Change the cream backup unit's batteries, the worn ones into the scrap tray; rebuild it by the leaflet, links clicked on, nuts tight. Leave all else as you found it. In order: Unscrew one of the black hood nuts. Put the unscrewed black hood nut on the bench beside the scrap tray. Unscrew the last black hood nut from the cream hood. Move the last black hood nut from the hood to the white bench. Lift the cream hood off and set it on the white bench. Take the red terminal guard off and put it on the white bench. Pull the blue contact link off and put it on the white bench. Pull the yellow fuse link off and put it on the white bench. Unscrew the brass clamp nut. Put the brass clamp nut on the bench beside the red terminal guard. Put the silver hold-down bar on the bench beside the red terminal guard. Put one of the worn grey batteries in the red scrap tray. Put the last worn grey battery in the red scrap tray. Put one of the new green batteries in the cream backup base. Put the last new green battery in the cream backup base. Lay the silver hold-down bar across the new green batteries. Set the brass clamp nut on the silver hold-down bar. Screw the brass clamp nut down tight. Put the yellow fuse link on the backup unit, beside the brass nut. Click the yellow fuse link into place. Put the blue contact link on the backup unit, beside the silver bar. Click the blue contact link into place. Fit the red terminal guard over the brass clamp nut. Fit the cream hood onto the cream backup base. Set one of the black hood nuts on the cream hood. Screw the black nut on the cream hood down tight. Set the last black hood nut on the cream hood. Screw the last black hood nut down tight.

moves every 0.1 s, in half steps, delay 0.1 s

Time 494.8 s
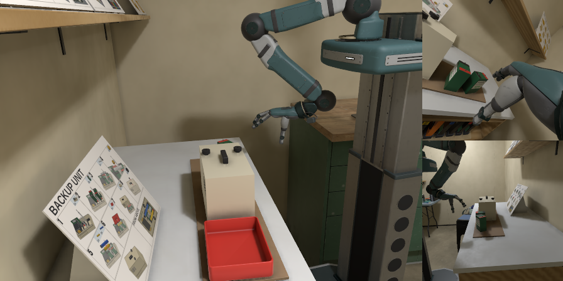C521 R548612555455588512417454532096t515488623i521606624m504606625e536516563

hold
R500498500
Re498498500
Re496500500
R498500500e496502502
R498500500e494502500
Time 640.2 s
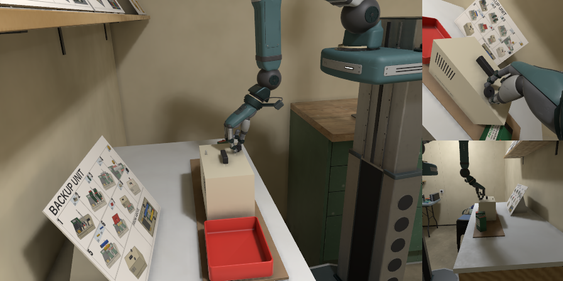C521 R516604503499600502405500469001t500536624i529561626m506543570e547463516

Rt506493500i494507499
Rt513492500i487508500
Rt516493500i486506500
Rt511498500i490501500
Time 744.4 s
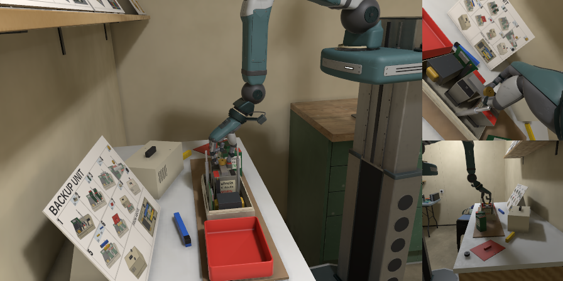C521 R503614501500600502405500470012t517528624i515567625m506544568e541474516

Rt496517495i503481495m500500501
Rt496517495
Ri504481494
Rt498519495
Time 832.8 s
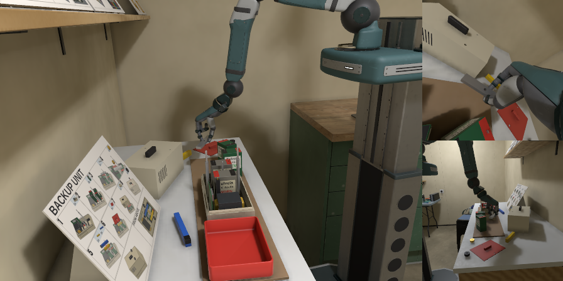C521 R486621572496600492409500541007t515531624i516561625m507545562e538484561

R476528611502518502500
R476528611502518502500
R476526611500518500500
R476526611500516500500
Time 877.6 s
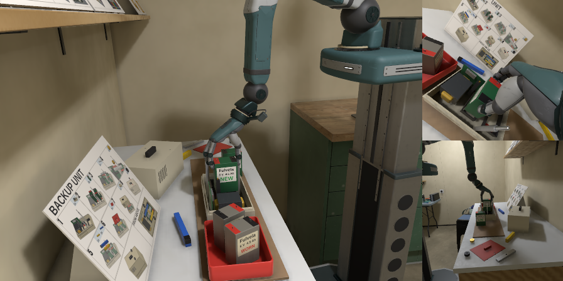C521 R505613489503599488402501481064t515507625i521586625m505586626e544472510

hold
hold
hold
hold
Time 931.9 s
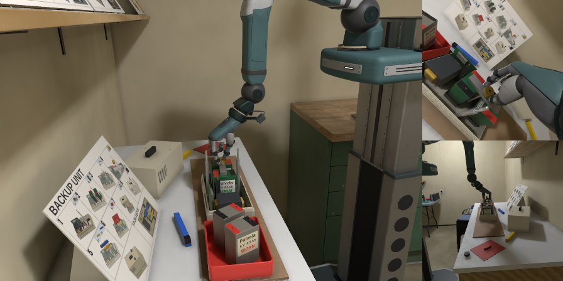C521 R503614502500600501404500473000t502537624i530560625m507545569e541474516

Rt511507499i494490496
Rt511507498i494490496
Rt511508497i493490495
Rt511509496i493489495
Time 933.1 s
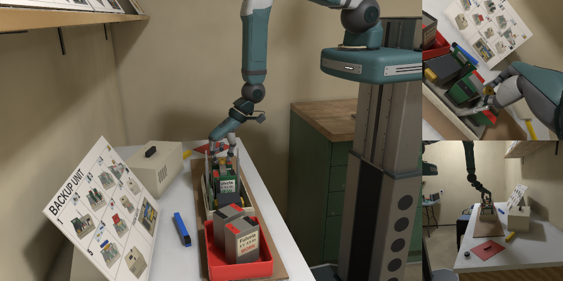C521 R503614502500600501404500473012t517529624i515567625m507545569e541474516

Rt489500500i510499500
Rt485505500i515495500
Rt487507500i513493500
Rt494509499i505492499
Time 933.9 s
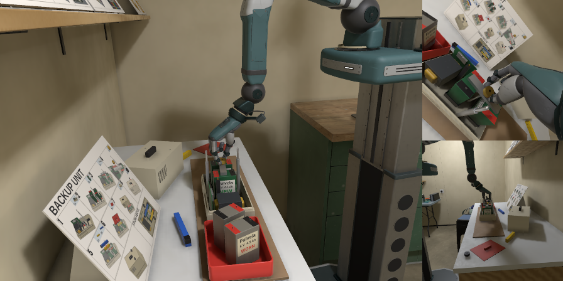C521 R503614502500600501404500473000t503538624i529560625m507545569e541474516

Rt510506499i494491497
Rt511507498i494490496
Rt511508497i493490496
Rt512509496i493490495
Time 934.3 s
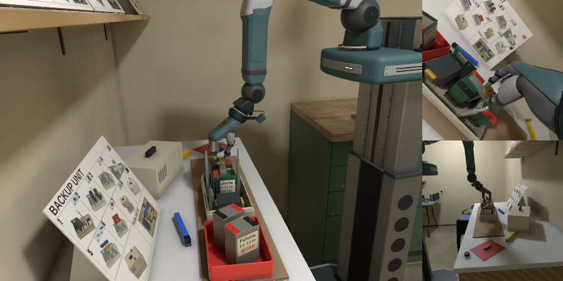C521 R503614502500600501404500473004t506534624i525562625m507545569e541474516

Rt512511496
Rt511512496i495488496
Rt509513496
Rt504500500i497500500
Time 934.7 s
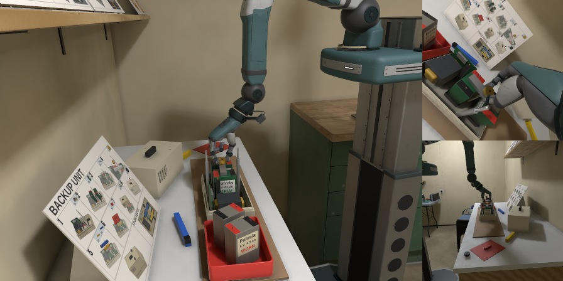C521 R503614502500600501404500473009t514531624i517565625m507545569e541474516

Rt503497500i499502500
Rt502496500i499504500
Rt499497499i502503499
Rt492499500i508501500
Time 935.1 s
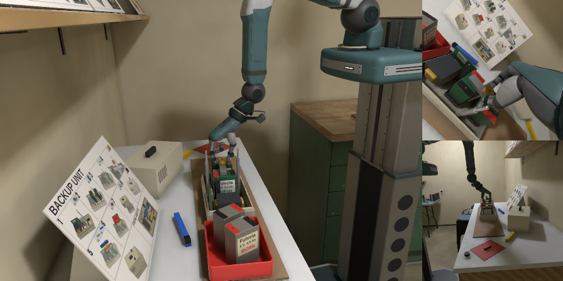C521 R503614502500600501404500473014t517527624i515568625m507545569e541474516

Rt486503500i513497500
Rt485507500i514493500
Rt491508499i508492499
Rt500510499i500491499
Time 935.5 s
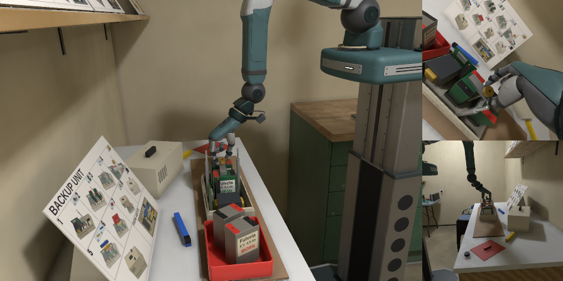C521 R503614502500600501404500473009t502531624i530564625m507545569e541474516

Rt508512499i495488498
Rt510512498i493487496
Rt510508499i494490497
Rt511507499
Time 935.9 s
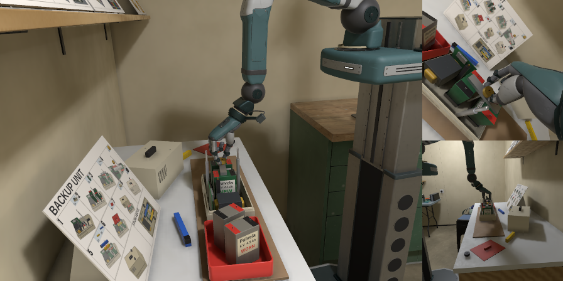C521 R503614502500600501404500473001t503537624i529560625m507545569e541473516

Rt511507498i494490496
Rt512508497i494490495
Rt512509496i493490495
Rt512510496i493489495
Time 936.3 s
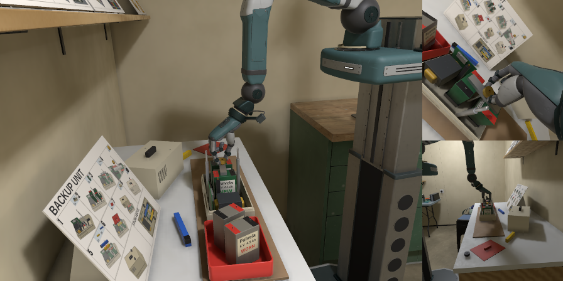C521 R503614502500600501404500473005t506534624i525563625m507545569e541474516

Rt512511496i494488496
hold
Rt509513496
Rt504498500i499501500
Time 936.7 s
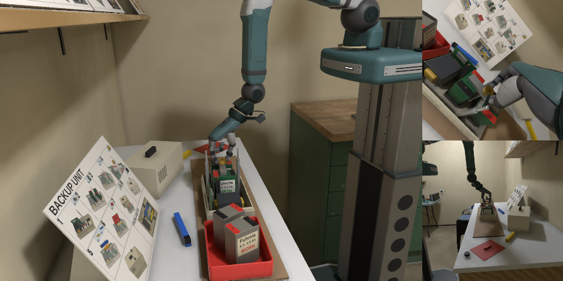C521 R503614502500600501404500473008t514531624i516565625m507545569e541474516

Rt503495500i499504500
Rt501495500
Rt495497500i504502500
Rt488501500i511498500
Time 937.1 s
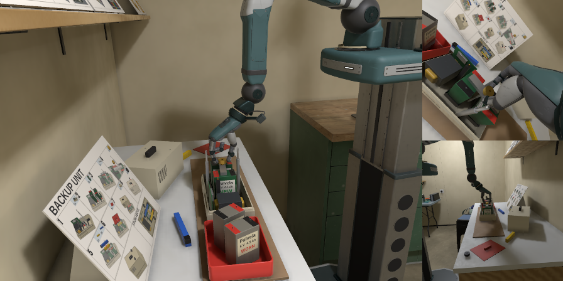C521 R503614502500600501404500473015t516527624i515569625m507545569e541474516

Rt485506500i515494500
Rt488508500i511492500
Rt497509500i504492499
Rt505511499i496489498
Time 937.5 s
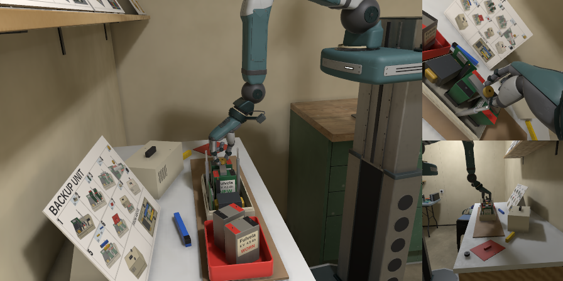C521 R503614502500600501404500473007t500532624i531563625m507545569e541474516

Rt510513498i493487496
Rt511508499i494489497
Ri494490496
Rt511507498i494490496
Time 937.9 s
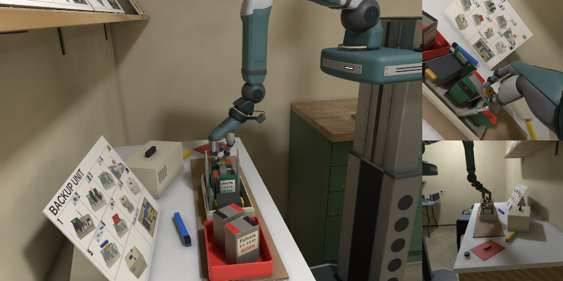C521 R503614502500600501404500473001t504536624i529561625m507545569e541474516

Ri493490496
Rt510509497i493489496
Rt511510496i494489495
Rt511512496i495488496
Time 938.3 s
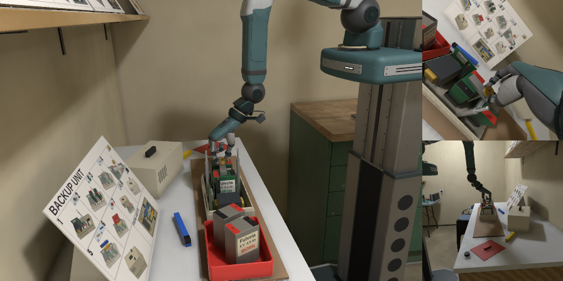C521 R503614502500600501404500473006t509533625i522564626m507545569e541474516

Ri496487496
Rt508513496
Rt503499499i497500499
Rt502496499i499503499
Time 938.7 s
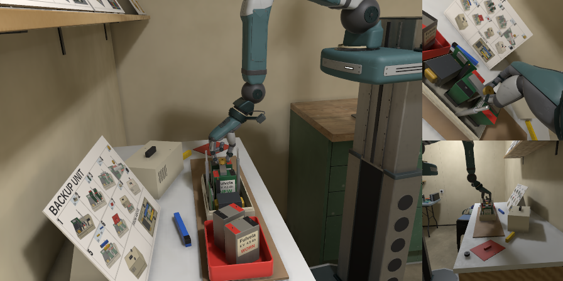C521 R503614502500600501404500473009t516531625i516565626m507545569e541474516

Rt501495499i499504499
Rt497497500i502503500
Rt490500500i508500500
Rt485504500i513496500
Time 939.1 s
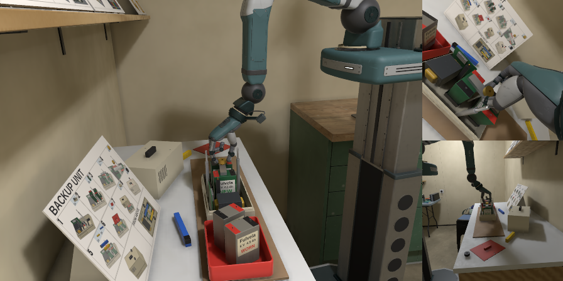C521 R503614502500600501404500473015t515527624i516569625m507545569e541474516

Rt486507500i514493500
Rt493508500i508492500
Rt502510500i499490499
Rt509513499i494487497
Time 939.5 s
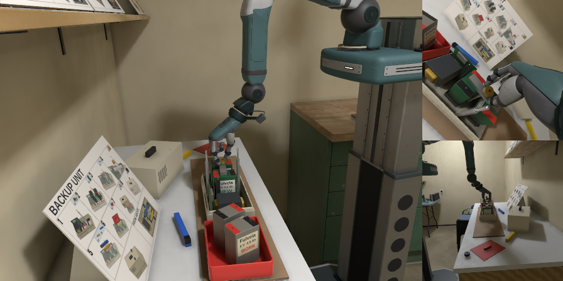C521 R503614502500600501404500473004t500534624i531561625m507545569e541474516

Rt510512498i493487496
Rt510507499i494491497
hold
Rt511507498i494491496
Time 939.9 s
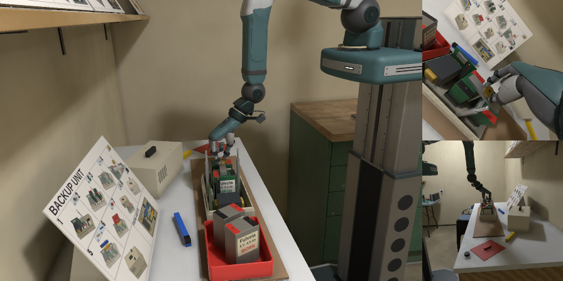C521 R503614502500600501404500473001t504537624i528560625m507545569e541474516

Rt511508497i493490496
Rt512509496i493490495
Rt512510496i494489495
Rt511512496i495488496
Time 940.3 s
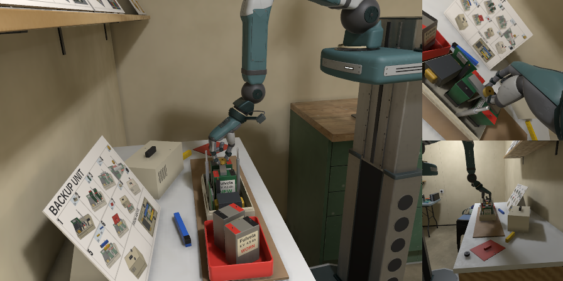C521 R503614502500600501404500473007t509532624i521564625m507545569e541474516

Rt510513496
hold
Rt502498500i498502500
Rt502495500i499504500
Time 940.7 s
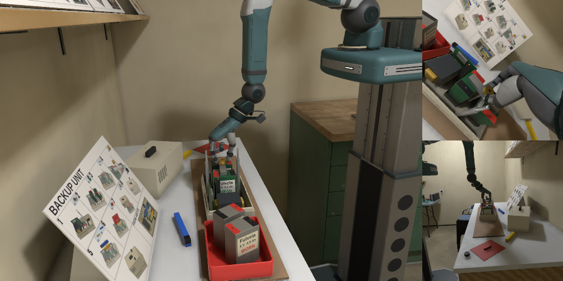C521 R503614502500600501404500473009t516531624i516565625m507545569e541474516

Rt499496499i500504499
Rt493498499i506502499
Rt487502500i512498500
Rt484506500i514494500
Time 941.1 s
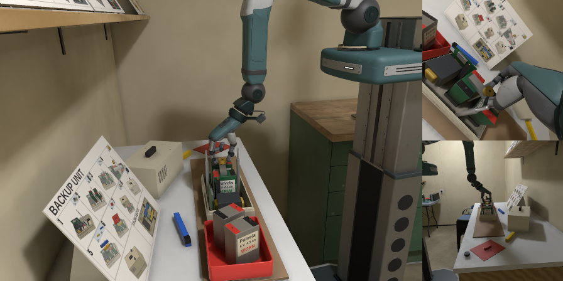C521 R503614502500600501404500473015t513527624i519569625m507545569e541474516

Rt489508500i510492500
Rt498510499i502491499
Rt507512499i496489498
Rt510513498i493487496
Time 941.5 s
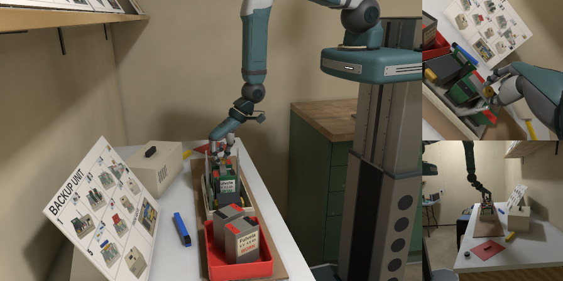C521 R503614502500600501404500473002t501536624i530561625m507545569e541474516

Rt511507499i494490497
Ri494490497
Rt511507498i494490496
Rt511508498i493490496
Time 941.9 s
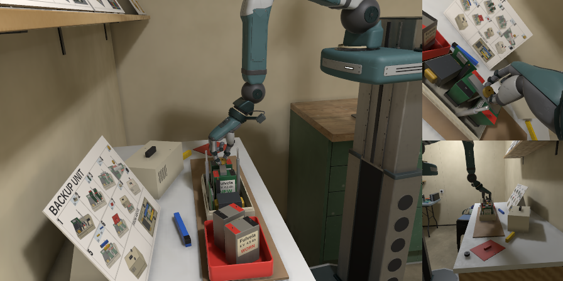C521 R503614502500600501404500473002t504536624i527561625m507545569e541474516

Rt512509497i493490496
Rt513510496i494489495
Rt512512496i495488496
Rt510513496i496487496
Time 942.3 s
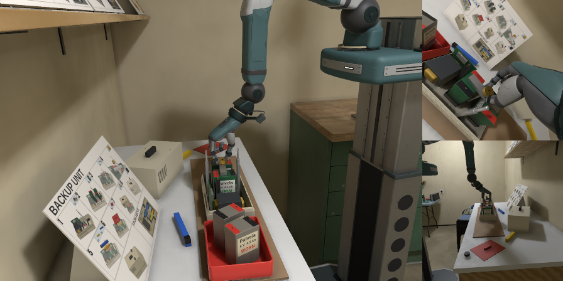C521 R503614502500600501404500473008t510532624i520565625m507545569e541474516

Rt509513496
Rt504499500i498500500
Rt503496500i500503500
Rt502495499i500504499
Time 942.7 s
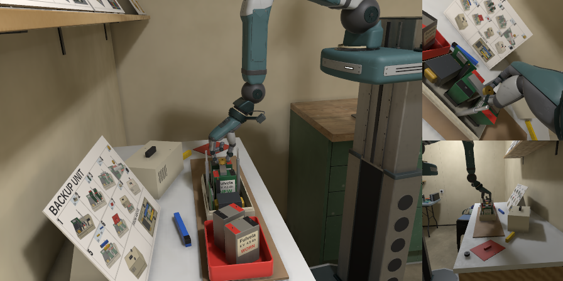C521 R503614502500600501404500473010t516530624i515566626m507545569e541474516

Rt497497499i504502499
Rt489500500i510499500
Rt484505500i514495500
Rt486507500i512493500
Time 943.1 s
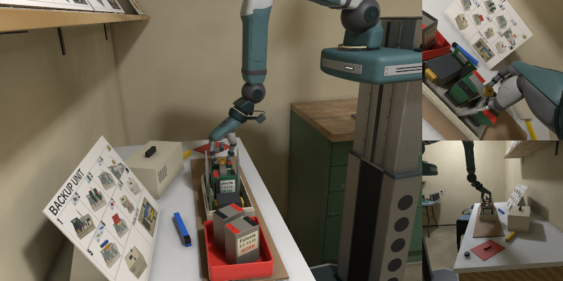C521 R503614502500600501404500473014t510527624i522568625m507545569e541474516

Rt494509500i505492500
Rt504511499i498490498
Rt510513499i494487497
Rt511508499i493489497
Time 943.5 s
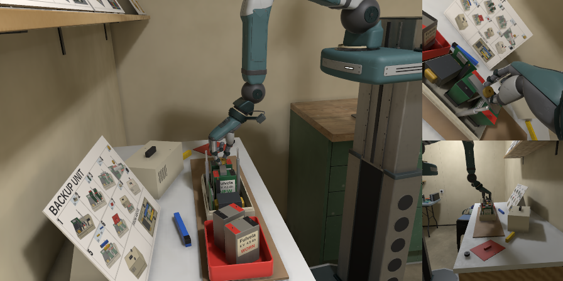C521 R503614502500600501404500473000t502537624i530560625m507545569e541474516

Rt511507499
Ri494490496
Rt510508498i494490496
Rt511509497i494489495
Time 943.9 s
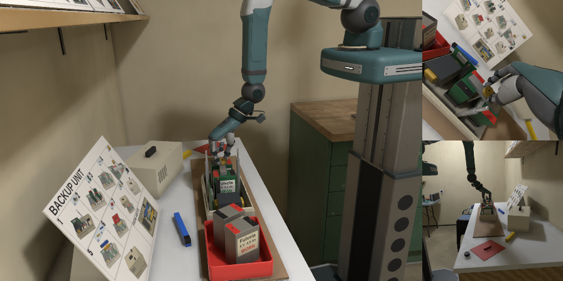C521 R503614502500600501404500473003t506535625i527562626m507545569e541473516

Rt511510496i493489495
Rt511511495i494488495
Rt510512496i495487496
Rt509513496
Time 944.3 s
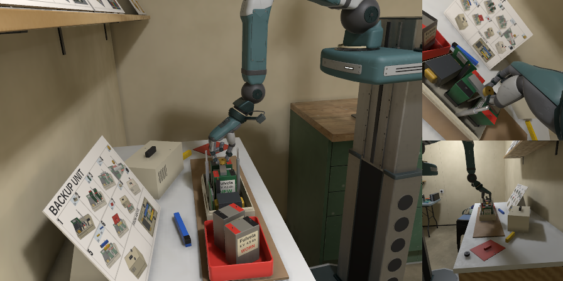C521 R503614502500600501404500473008t512532624i518565625m507545569e541474516

Rt504513496i500487496
Rt502507498i500492498
Rt501498499i499501499
Rt502495500i499504500
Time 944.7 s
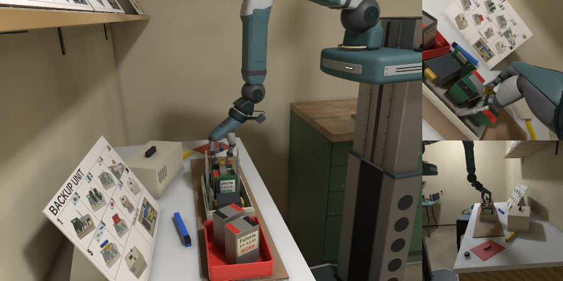C521 R503614502500600501404500473009t516531624i515565625m507545569e541474516

Rt501496500
hold
Rt499499500i501501500
hold
Ri499500500
Rt499499500i500499500m500500502
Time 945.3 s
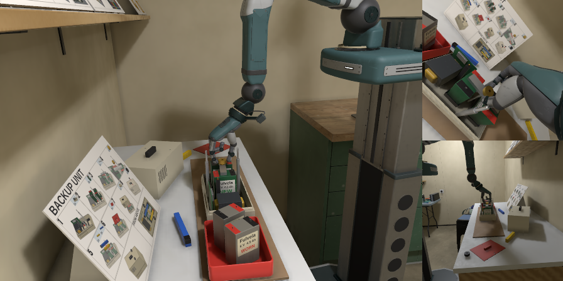C521 R503614502500600501404500473015t516526624i515569625m507544570e541474516

hold
Rt499498500i501500500
Rm499500502
R500502498500498502500i499500500
R500504498502496502500i499500500m500500502
R500504498502496502500
Rm500500501
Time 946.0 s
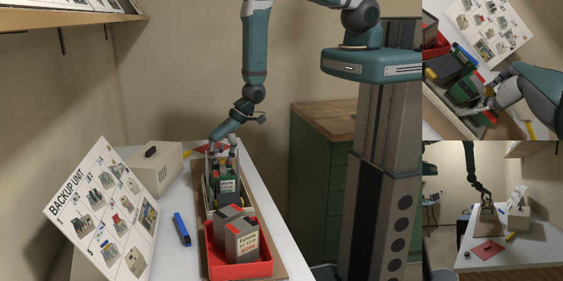C521 R503614502499600501404500472017t515525624i515569625m506544573e541474516

Rm500499501
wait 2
Rt500504500i500495500
hold
Ri500495500
Rt499503500i500499500
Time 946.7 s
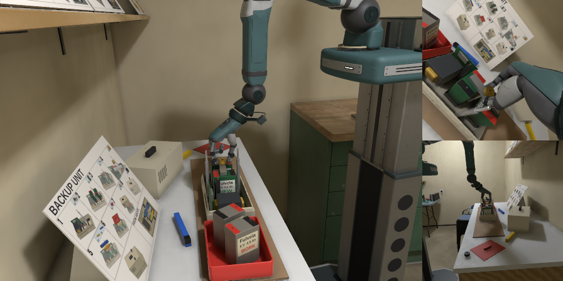C521 R503614502499600502404499471012t516527624i515566626m506543574e541474516

R500500500t499503501
Rt500499500i500498499
Rt501503499i501493498m500500499
Rt501508497i502489497m500500497
Rt501511497i502487497
Rm500500497
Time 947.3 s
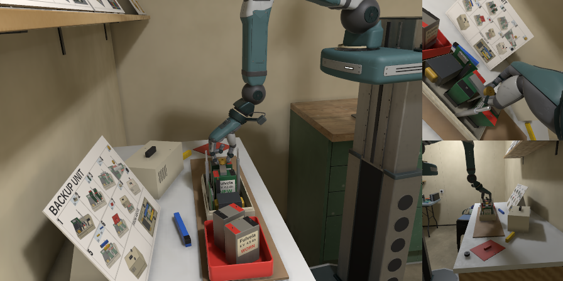C521 R503614502499600502404499471009t515529624i516564625m507543572e541474516

Rm500500497
Rm500500497
Rm500500497
Rm500500497
hold
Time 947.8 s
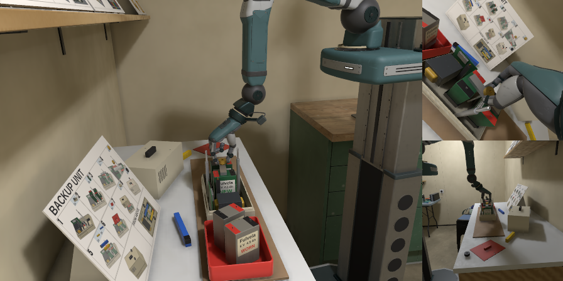C521 R503614502499600502404499471009t515529624i515563625m507543568e541474516

Rm500500497
hold
hold
Rm500501498
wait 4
Rt501509498i502491498m500500501
Rt500498500i500502500m500500502
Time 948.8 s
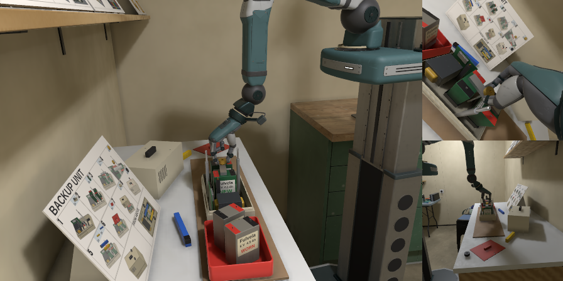C521 R503614502499600502404499471010t515529624i516564625m507545563e541474516

Rt499495500i500505500m500500503
Rt495496500i505503500
Rt489500500i510499500m500500502
Rt486505500i513495500m500500502
Rt488507500i511493500
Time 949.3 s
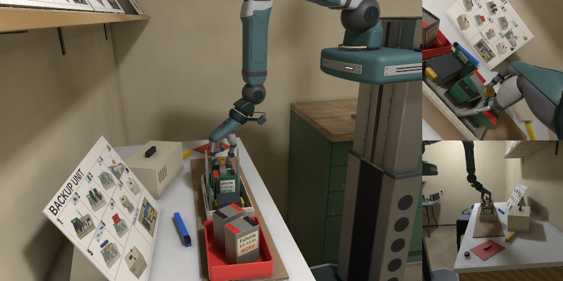C521 R503614502499600502404499471015t510526624i521567626m507544566e541474516

Rt496509500i504492499m500500502
Rt505511499i497489498
Rt510513498i493487496
Rt511507499i494490497
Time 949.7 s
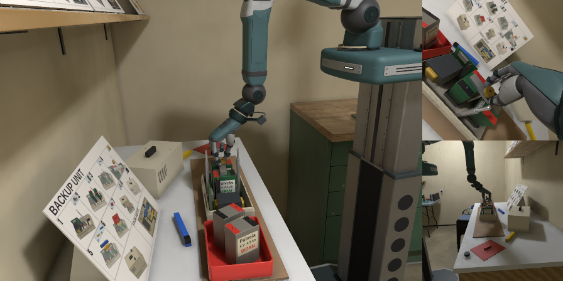C521 R503614502499600502404499471001t501535624i530558625m507544568e541474516

Ri494491497m500500501
Rt510507499
Rt511508498i494491496
Rt512509497i494490495
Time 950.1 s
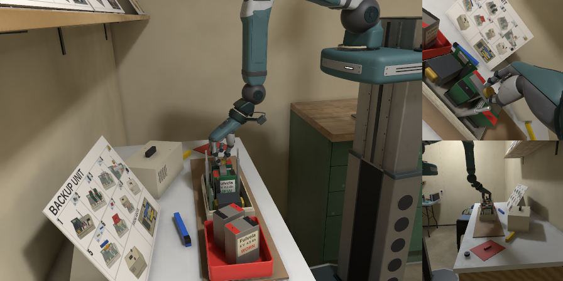C521 R503614502499600502404499471003t504534624i527559626m507544569e541474516

Rt512509496i493490495
Rt512511496
Rt511512496i495488496
hold
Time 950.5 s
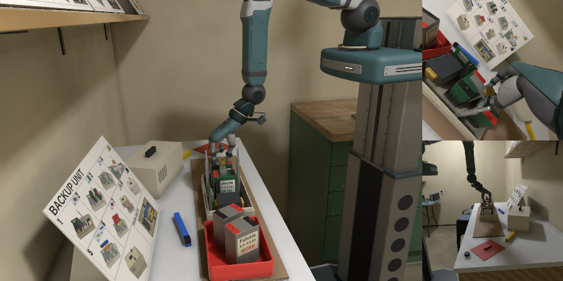C521 R503615502499600502404499471008t510530624i520563626m507544569e541474516

Rt504499500i497500500
Rt503497500i499503500
Rt502495500i499504500
Rt498497500i502503500
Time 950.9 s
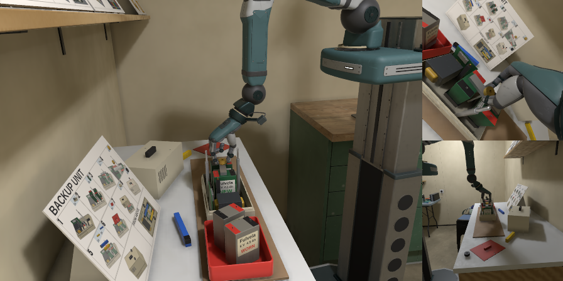C521 R503614502499600502404499471012t516528624i515565626m507544569e541474516

Rt491499500i508500500
Rt485504500i513496500
Rt485507500i514493500
Rt492508499i508492499
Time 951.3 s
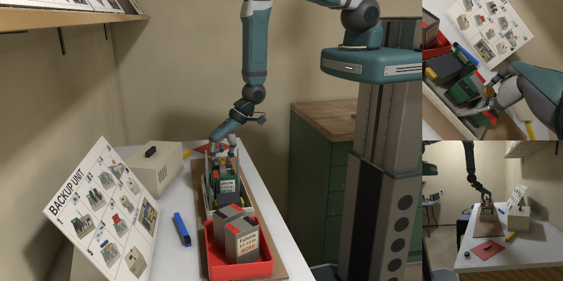C521 R503614502499600502404499471015t508526624i523567626m507544569e541474516

Rt501510499i500490498
Rt508513499i494488497
Rt510512498i493487496
Rt511507499i494490497
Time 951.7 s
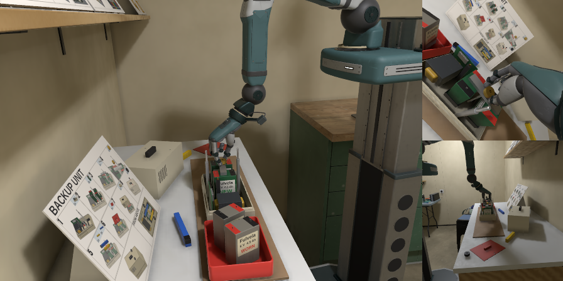C521 R503614502499600502404499471001t502535624i530558625m507544569e541474516

Ri494491497
Rt511507498i493491496
Rt511508498i493490496
Rt512509497i493490495
